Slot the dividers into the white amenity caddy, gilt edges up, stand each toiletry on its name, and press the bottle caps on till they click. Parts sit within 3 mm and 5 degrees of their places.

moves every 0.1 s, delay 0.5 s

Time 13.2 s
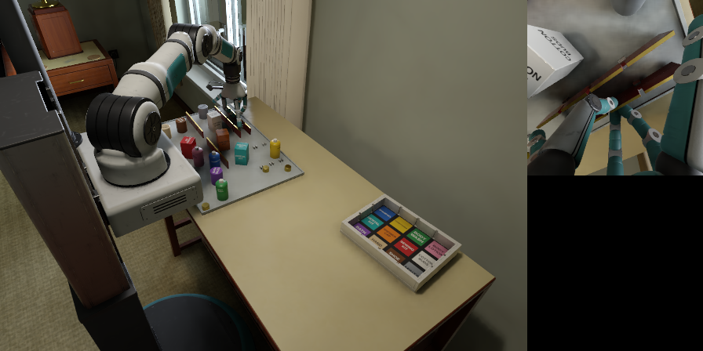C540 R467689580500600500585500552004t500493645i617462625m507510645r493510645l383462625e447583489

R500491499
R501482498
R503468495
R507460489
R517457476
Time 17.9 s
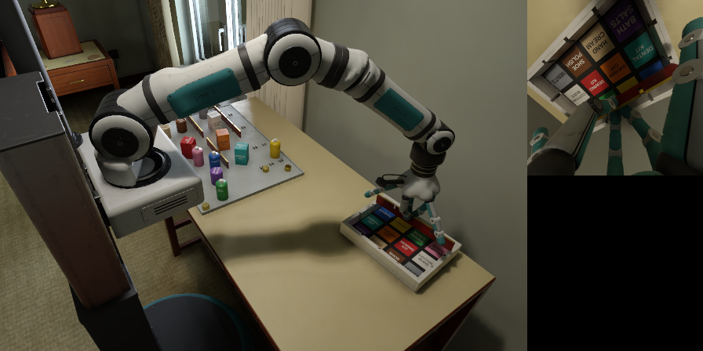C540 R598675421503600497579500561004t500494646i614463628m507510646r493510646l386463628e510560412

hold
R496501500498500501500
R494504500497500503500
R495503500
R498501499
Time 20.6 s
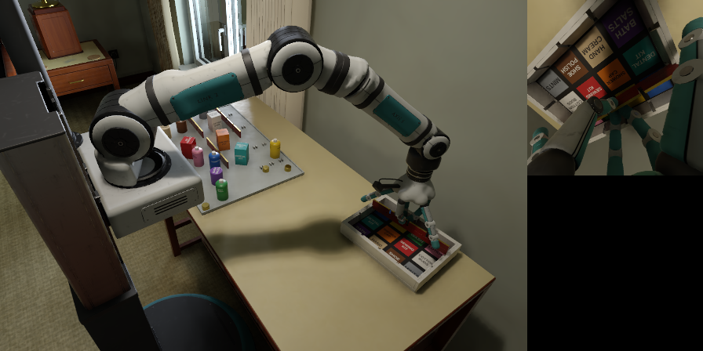C540 R597681422500600494579504561004t500494646i614463628m507510646r493510646l386463628e511563414

R500499500
hold
hold
R499502500
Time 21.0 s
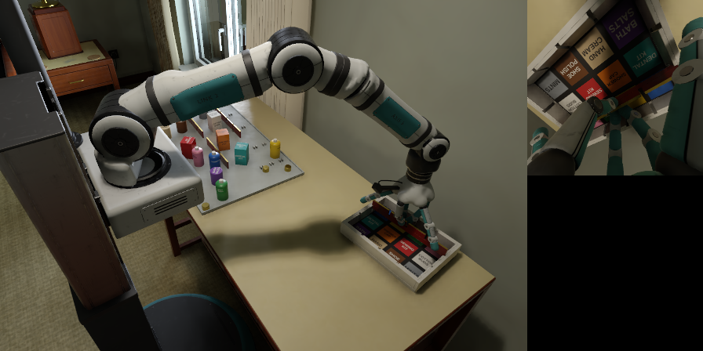C540 R596682421499600495579504561004t500494646i614463628m507510646r493510646l386463628e511564414

R499506499500499501500
R499509499501499501500
R499510499
R499507500501500500500
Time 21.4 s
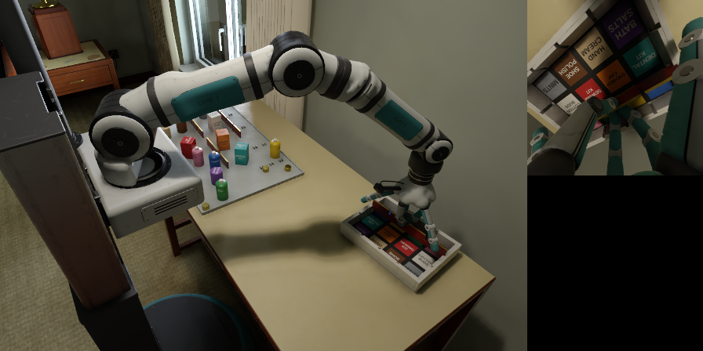C540 R597682422498600496579504561004t500494646i614463628m507510646r493510646l386463628e512566413

R499504500
R499501500
R499500500
hold
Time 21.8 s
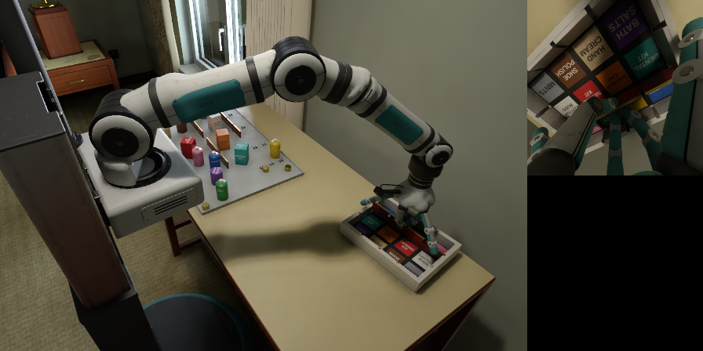C540 R597686421496600497578505562004t500494646i614463628m507510646r493510646l386463628e513568413

hold
Rt500505497m498496498r502496498
Rt500501500m499500500r500499500
R499499500t500499500m500501500r500501500
Rm501501500r499501500
Rt500499499
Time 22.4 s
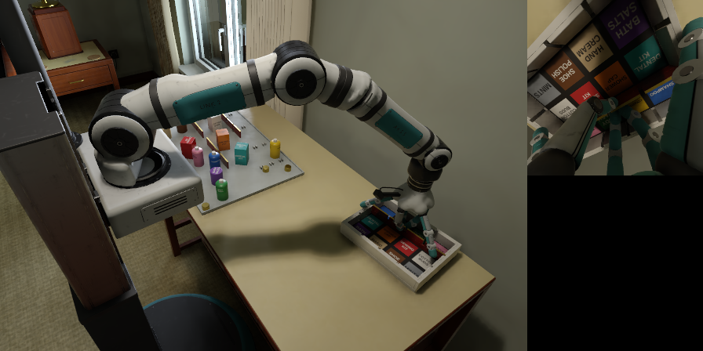C540 R597687421496600497578504562007t500492647i614463628m507511646r493511646l386463628e513570413

R499498500m501501500r499501500
R499491500t500495500m503504500r497504500
R497482501t500490500m504505500r496506500
R491473508t500491500i499500501r496504500l501500501
R484468518t500495500m502502501r498502501
R472471532i499501501m500500501r500499500l501501501
R461478543500501500500m499498500
R455486549m499498500r501498500
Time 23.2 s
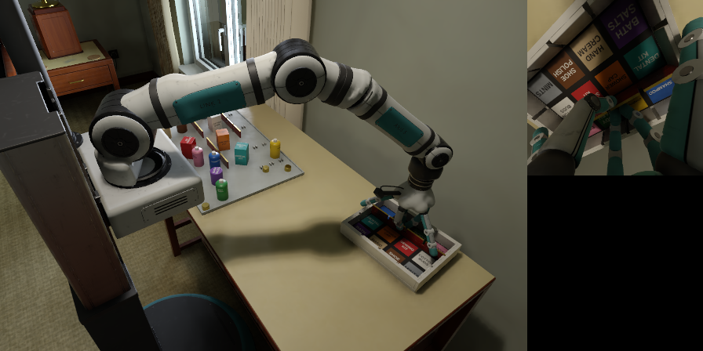C540 R597685421496600498578504562012t500489646i614463628m509513646r491513646l386463628e513569413

R454491550500501500500
R454495550
R455497550501501500500
R455497549
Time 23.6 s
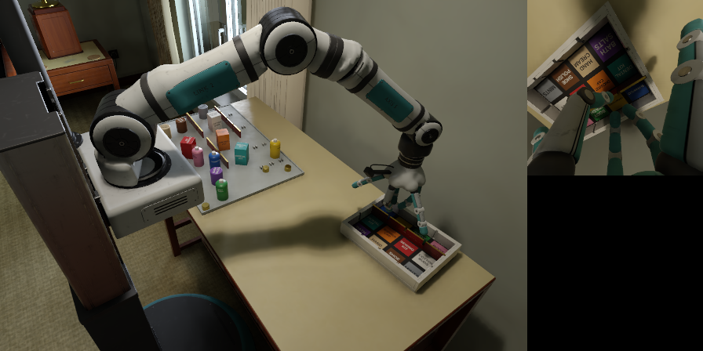C540 R588674432497600498578504562022t500482647i613463629m511516647r488516646l387463629e507556416

R455497549501502500500
R455497550
R455498550501501500500
R455498549501501500500
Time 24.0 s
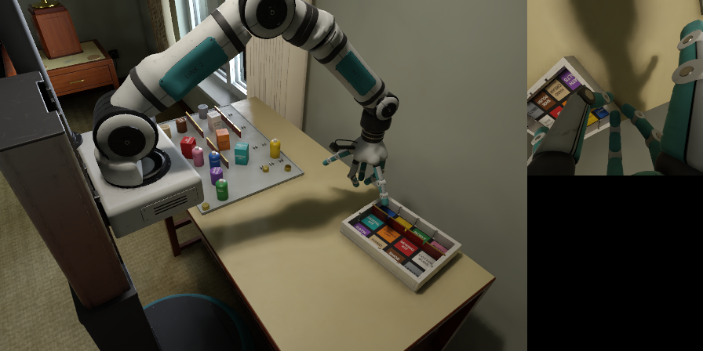C540 R568670453498600497579503561020t500482647i613464629m510515647r489515647l387464629e497543426

R455497549501501500500
R455497549501501500500
R455498549501502500500
R456497550
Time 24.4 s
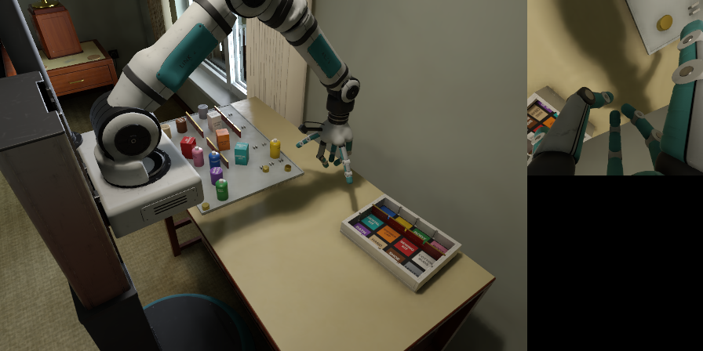C540 R548669475498600498581502559020t500482647i613464629m510515647r489514647l387464629e487537436

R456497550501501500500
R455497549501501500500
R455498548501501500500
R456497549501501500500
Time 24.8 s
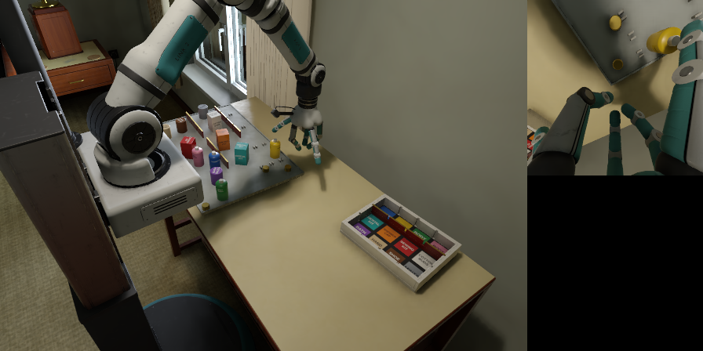C540 R529669497499600499582502558020t500482647i613464629m510515647r489514647l387464629e478534447

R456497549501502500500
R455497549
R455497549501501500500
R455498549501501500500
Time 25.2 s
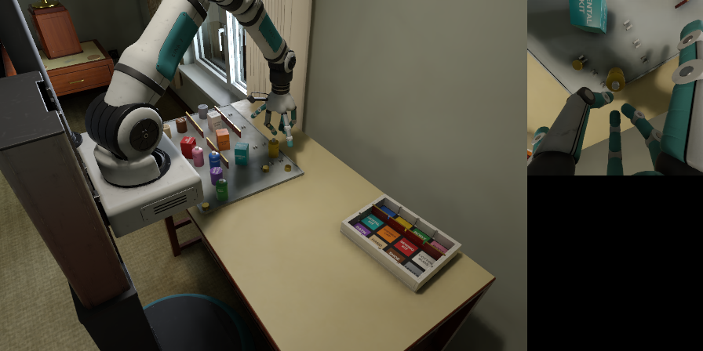C540 R507668522500600499583501556020t500482647i613464629m510515647r489514647l387464629e465536459

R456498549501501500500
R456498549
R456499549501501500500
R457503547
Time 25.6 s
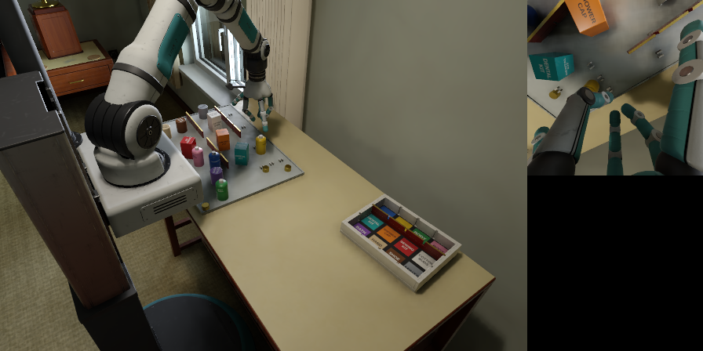C540 R487667544500600499584500554020t500482647i613464629m510515647r489514647l387464629e456542469

R461507542
R472511530
R483514517
R493512507
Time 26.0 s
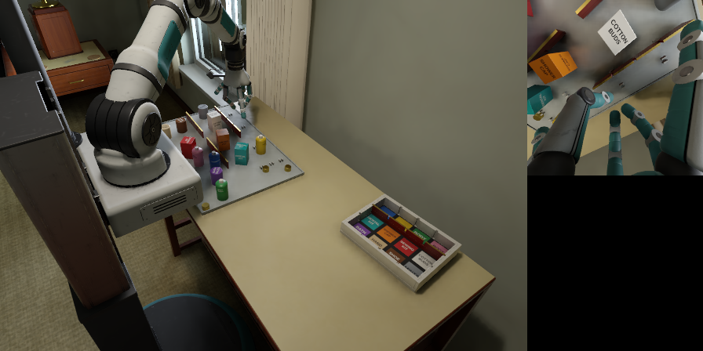C540 R470667563501600499585500553020t500482647i613464629m510515647r489514647l387464629e449550477

R498508501
R500504499
hold
hold
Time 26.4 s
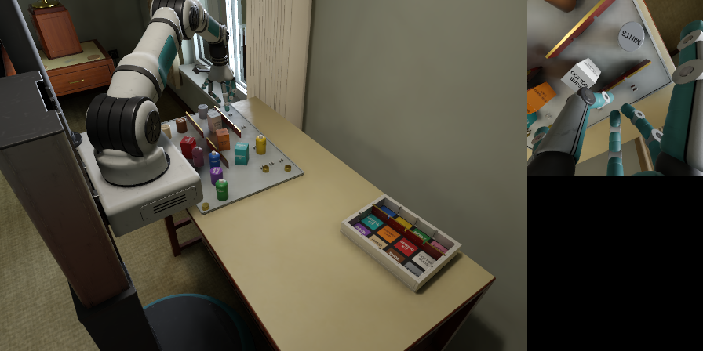C540 R455671579501600499585500552020t500482647i613464629m510515647r489514647l387464629e441566486

hold
hold
hold
R500499497
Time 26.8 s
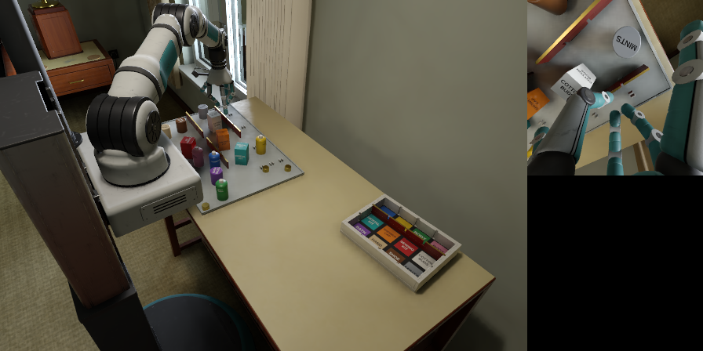C540 R454675580501600500585500552020t500482647i613464629m510515647r489514647l387464629e440571487

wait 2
R500498498
hold
R500500499
R499507500500501501500
R497515500
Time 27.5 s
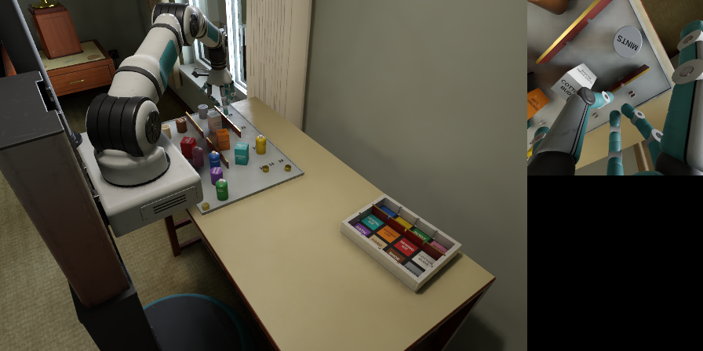C540 R454675580501600500585500552020t500482647i613464629m510515647r489514647l387464629e441570487

R498521499
R499521499
R500519498
R500515498
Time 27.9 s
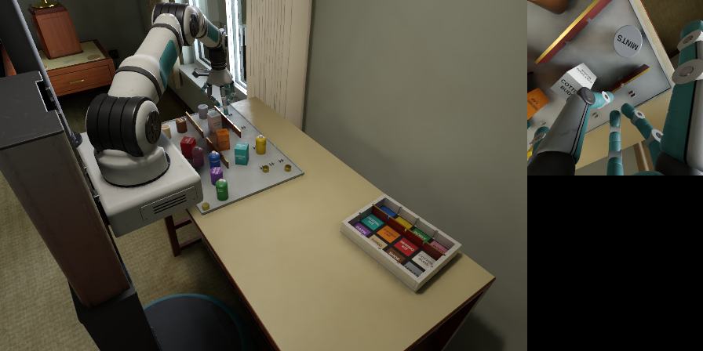C540 R454675580500600500585500552020t500482647i613464629m510515647r489514647l387464629e441570487

R499510498
R499505499
R500502499
R500500498
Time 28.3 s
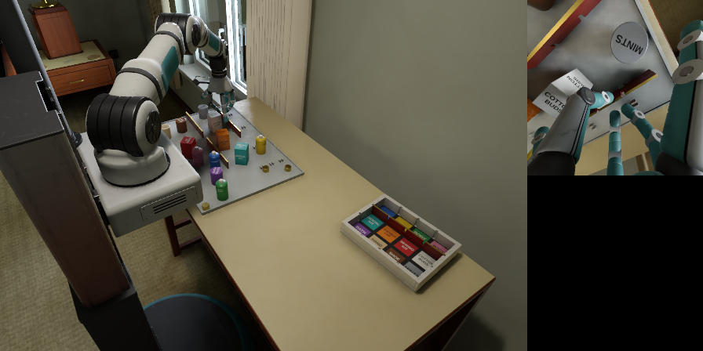C540 R454685581500600500586501551020t500482647i613464629m510515647r489514647l387464629e441578489

hold
hold
Rt500506500i500500499m498496500r503497500l500500499
Rt500508499m496494498r504495498
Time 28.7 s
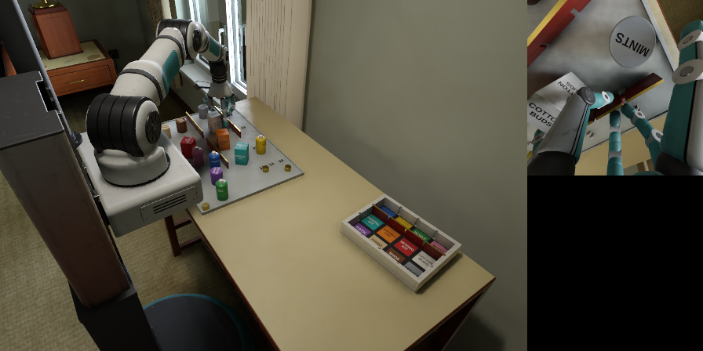C540 R453689580500600500586501551020t500482647i613464629m510515647r489514647l387464629e441581489

Rt500509498i499500500m496494497r504494498l501500500
Rt500511496m495493496r505494497
Rt500512495m495494497r504494497
Rt500511495m495494496r505494496
